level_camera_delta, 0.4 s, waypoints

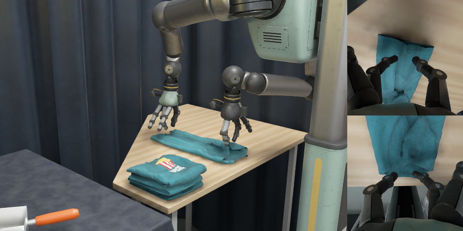R 214 533 1481, 2 100 2, 61 -3 79, 32, tips 0 -26 145, 23 102 129, 0 24 147, -23 102 129. L -11 546 1688, -3 100 -1, 57 3 82, 31, tips 0 25 145, 23 -103 129, 0 -24 146, -23 -102 129. Base. Camera 1353, 0 29 96, 100 -1 0

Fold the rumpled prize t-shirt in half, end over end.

R476484547501468500501t500500500i500499501m500500500r500500500 L474487478495450484500t500500500i500499499m500499500r500500501 B500500500
